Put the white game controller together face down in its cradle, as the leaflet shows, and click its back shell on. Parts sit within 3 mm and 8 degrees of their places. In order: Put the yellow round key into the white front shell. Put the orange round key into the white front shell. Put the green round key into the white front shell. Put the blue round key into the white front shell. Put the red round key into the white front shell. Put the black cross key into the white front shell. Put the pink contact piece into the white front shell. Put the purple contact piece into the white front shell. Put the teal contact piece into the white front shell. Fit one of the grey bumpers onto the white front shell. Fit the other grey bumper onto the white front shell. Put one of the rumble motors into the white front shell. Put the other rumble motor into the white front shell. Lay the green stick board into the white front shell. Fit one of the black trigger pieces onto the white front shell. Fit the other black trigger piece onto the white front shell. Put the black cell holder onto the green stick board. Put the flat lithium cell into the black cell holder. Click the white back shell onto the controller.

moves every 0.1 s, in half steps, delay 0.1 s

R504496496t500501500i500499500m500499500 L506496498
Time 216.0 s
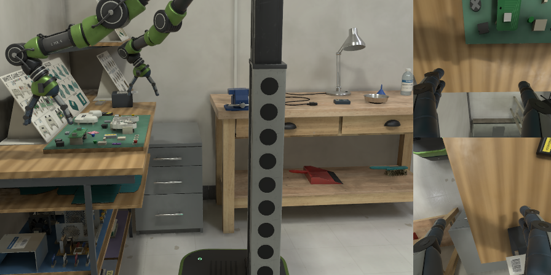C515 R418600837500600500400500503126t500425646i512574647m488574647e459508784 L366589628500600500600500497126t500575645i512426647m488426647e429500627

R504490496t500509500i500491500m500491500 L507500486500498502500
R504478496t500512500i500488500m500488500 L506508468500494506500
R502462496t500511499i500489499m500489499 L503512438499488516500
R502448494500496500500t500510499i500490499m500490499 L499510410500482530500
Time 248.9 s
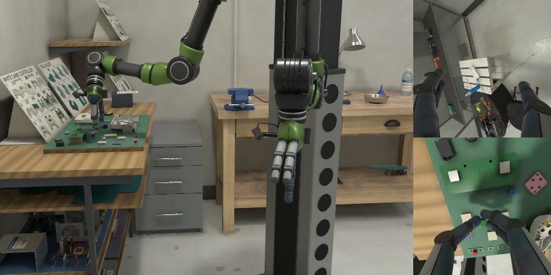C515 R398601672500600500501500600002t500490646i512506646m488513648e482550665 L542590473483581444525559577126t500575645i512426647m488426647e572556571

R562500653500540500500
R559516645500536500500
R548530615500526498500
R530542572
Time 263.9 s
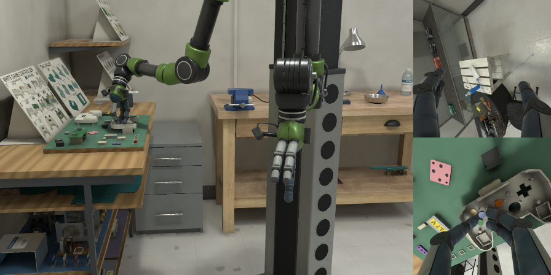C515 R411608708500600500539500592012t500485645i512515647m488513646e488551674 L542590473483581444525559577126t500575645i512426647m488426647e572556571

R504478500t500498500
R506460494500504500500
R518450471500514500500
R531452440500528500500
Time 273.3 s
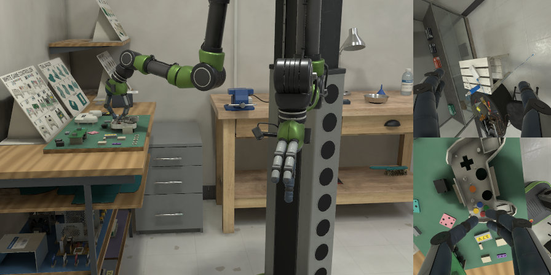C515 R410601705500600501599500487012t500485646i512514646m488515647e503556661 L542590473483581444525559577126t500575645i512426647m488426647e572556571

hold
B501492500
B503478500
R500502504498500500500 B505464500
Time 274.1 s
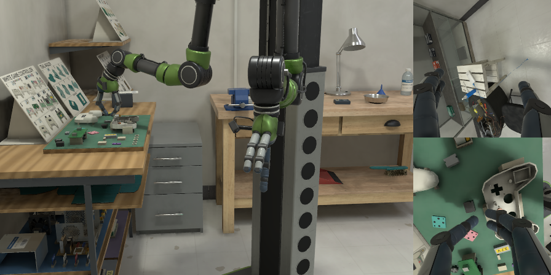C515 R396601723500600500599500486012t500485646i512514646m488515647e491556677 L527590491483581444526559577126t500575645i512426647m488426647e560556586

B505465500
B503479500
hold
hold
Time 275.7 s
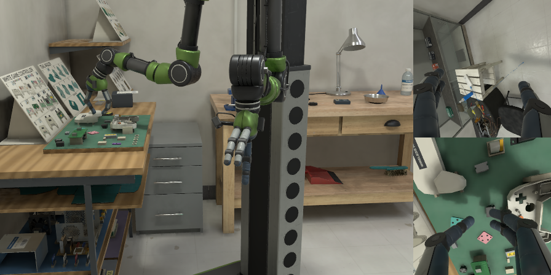C515 R385600724501600500600499499028t500477646i512522646m488522647e481556689 L520590501483581444526559577126t500575645i512426647m488426647e550556598

R439498359500414500500
R437498357500404500500
R437498357498400502500
R435500356498400502500
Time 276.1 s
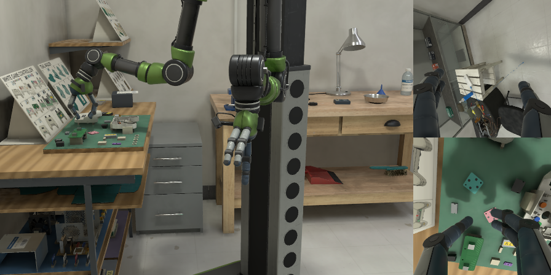C515 R375600701501600502589498547031t500475646i512523647m488523647e474555688 L520590501483581444526559577126t500575645i512426647m488426647e550556598

R437506357498402502500
R439520361498410500500
R445534371498422500500
R459544404496442500500
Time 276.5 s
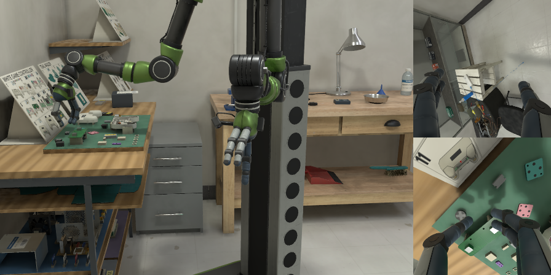C515 R364602677500600502552498586031t500475646i512524647m488523647e461551686 L520590501483581444526559577126t500575645i512426647m488426647e550556598

R475548439496462500500
R489534471498480502500
hold
hold
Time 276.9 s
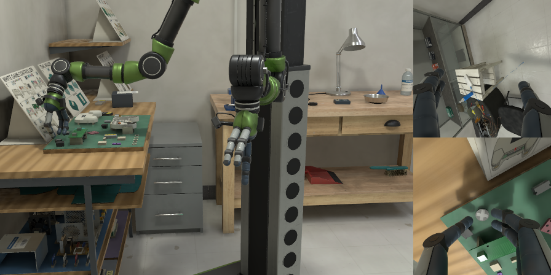C515 R360609667500600501532499595031t500475646i512524647m488523647e452547683 L520590501483581444526559577126t500575645i512426647m488426647e550556599

hold
R502500500
hold
hold
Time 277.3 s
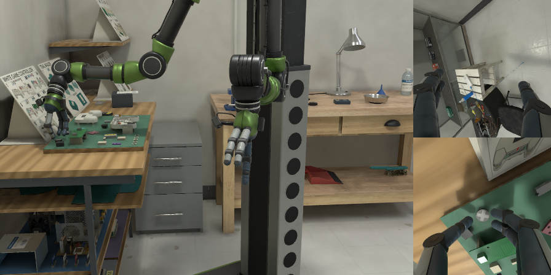C515 R360610667500600501531499595031t500475646i512524647m488523647e452547683 L520590501483581444526559577126t500575645i512426647m488426647e550556599

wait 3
R504504500498498498500
R504510500
R504514500
R504518500
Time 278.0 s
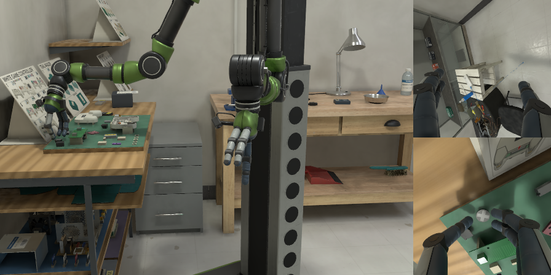C515 R360610667501600500531500595031t500475646i512524647m488523647e451547683 L520590501483581444526559577126t500575645i512426647m488426647e550556599

R502518502
R502516502
hold
hold
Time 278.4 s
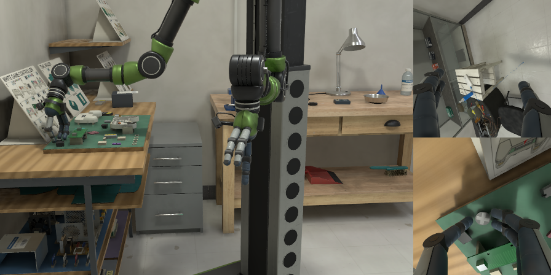C515 R360613667501600500530500595031t500475646i512524647m488523647e451547684 L520590501483581444526559577126t500575645i512426647m488426647e550556599

hold
hold
Rt500505500i500495500m500494500
hold
Rt500505500i500495500m500494500
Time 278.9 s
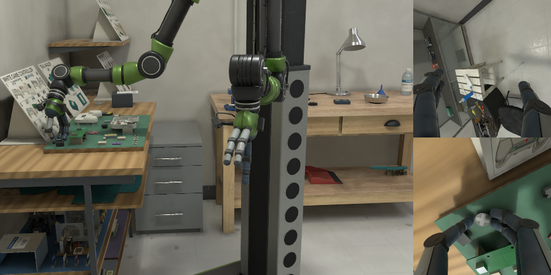C515 R360614667501600500530500595027t500477646i512521647m488521647e451547684 L520590501483581444526559577126t500575645i512426647m488426647e550556599

Rt500505500i500495500m500494500
Rt500501500i500495500m500499500
Rt500502499i500499500m500497499
Rt500506498i500497499m500495498
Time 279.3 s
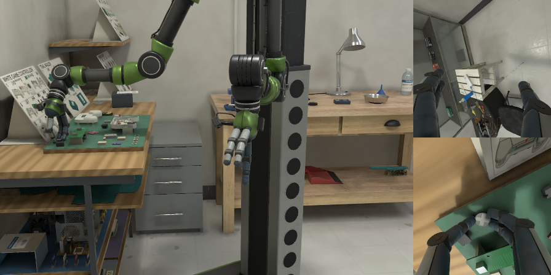C515 R360614667501600500530500595021t500480646i512518647m488518648e451547684 L520590501483581444526559577126t500575645i512426647m488426647e550556599

Rt500507498m500494498
R502488500t500506498m500496498
R504470500500502500500t500505498
R515446515500508500500m500495498
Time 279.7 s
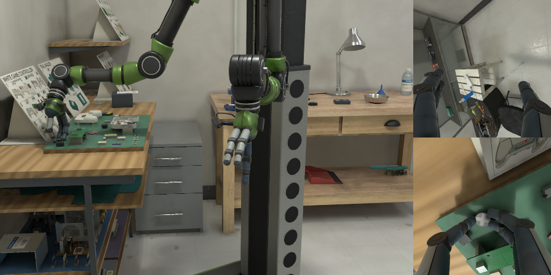C515 R360613667501600500530500595020t500481645i512518647m488518647e451547684 L520590501483581444526559577126t500575645i512426647m488426647e550556599

R534426540500518500500
R558424573500530500500
R581438602500542500500i500496498
R598460623500550500500t500506498i500495498m500494498
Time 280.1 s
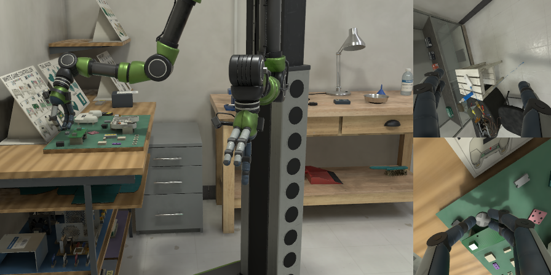C515 R365602674500600500541500591020t500481645i512518647m488518647e457550685 L520590501483581444526559577126t500575645i512426647m488426647e550556599

R605480634500556500500
R607492636500560500500
R607498636500562498500
R609500636502560498500
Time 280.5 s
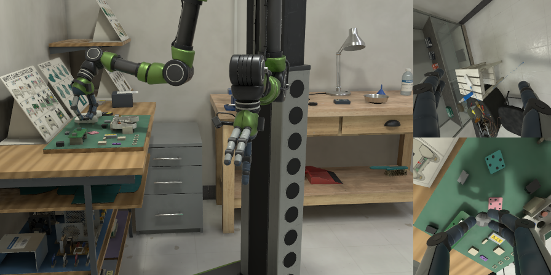C515 R382599696500600499567501574019t500481645i512518646m488518647e475555688 L520590501483581444526559577126t500575645i512426647m488426647e550556598

R609502638502558498500
R607508636502552498500
R601518629502546498500
R585530607502534498500
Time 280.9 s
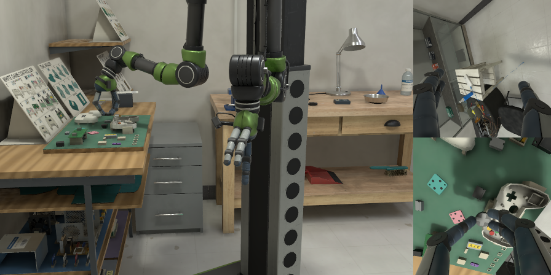C515 R399599718500600499587500549019t500481645i512518646m488518647e488556686 L520590501483581444526559577126t500575645i512426647m488426647e550556598

R557544569502522500500
R528542536
R511530513
hold
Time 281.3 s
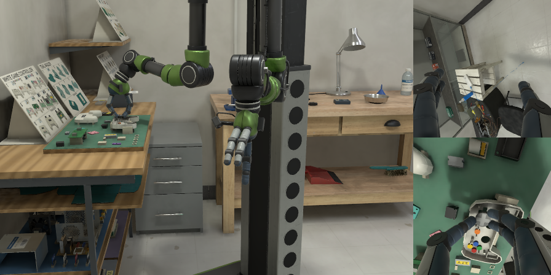C515 R408605730500600499593500538019t500481645i512518646m488518647e492556683 L520590501483581444526559577126t500575645i512426647m488426647e550556598

hold
hold
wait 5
R504502502500504500500
R504506502
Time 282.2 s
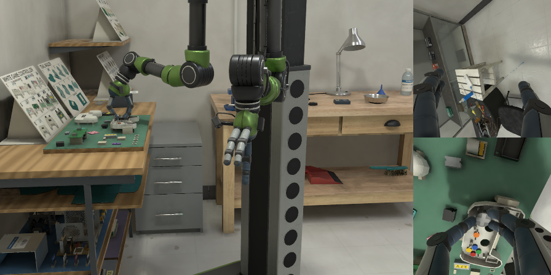C515 R408607730500600500593500537019t500481645i512518646m488518647e492556683 L520590501483581444526559577126t500575645i512426647m488426647e550556598

R504508502500504500500
R502508500
hold
R502502500
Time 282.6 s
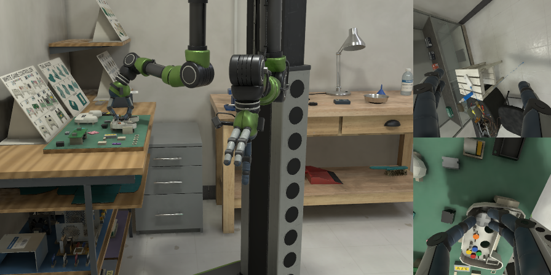C515 R409608730500600500593500535019t500481645i512518646m488518647e493556683 L520590501483581444526559577126t500575645i512426647m488426647e550556598

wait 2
Rt500503499i500497499m500497499
Rt500499500i500499500m500499500
Rt500499500i500502500m500502500
Rt500498500i500503500m500503500
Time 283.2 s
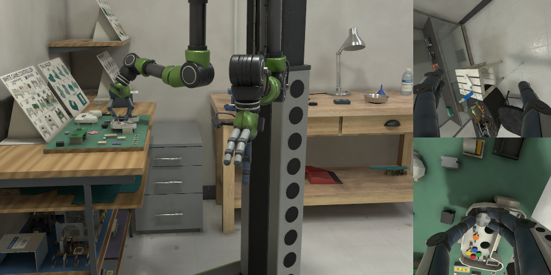C515 R409608730500600500594500535020t500480645i512518647m488518647e493556683 L520590501483581444526559577126t500575645i512426647m488426647e550556598

hold
hold
R502488500i500501500m500501500
R502470500i500501500m500501500
